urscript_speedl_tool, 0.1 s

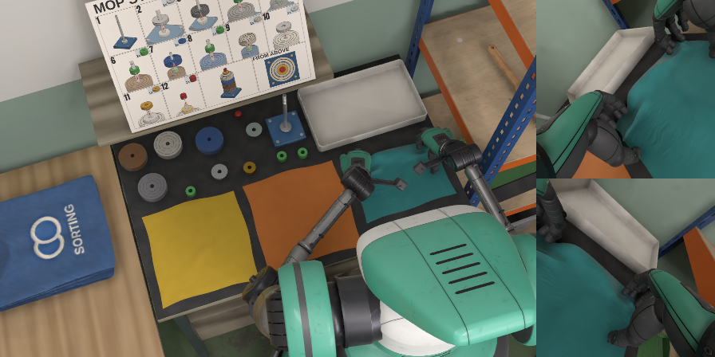R 353 1694 819, 0 100 3, -31 -3 95, 65, tips 15 1 124, 21 79 126, 4 83 125, -13 71 122, -28 70 109. L 175 1694 759, 1 100 2, -9 2 -100, 61, tips 15 -10 124, 21 -86 125, 4 -85 125, -12 -69 122, -28 -90 109. Base. Camera 1709, -4 91 41, 100 4 0

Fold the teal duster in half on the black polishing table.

speedl(in_tool([0.000, 0.000, 0.000, 0.00, 0.00, 0.00]), a=5) # right
rq_move(123) # right
set_thumb([0.000, 0.000, 0.000]) # right
set_index([0.000, -0.012, -0.004]) # right
set_middle([0.000, -0.012, 0.000]) # right
set_ring([0.000, -0.016, -0.004]) # right
set_little([-0.001, -0.022, 0.000]) # right
speedl(in_tool([0.000, 0.000, 0.000, 0.00, 0.00, 0.00]), a=5) # left
rq_move(135) # left
set_thumb([0.000, 0.000, 0.000]) # left
set_index([0.000, 0.000, 0.000]) # left
set_middle([0.000, 0.000, 0.000]) # left
set_ring([0.000, 0.018, 0.001]) # left
set_little([0.000, 0.000, 0.000]) # left
set_base([0.000, 0.000, 0.00])
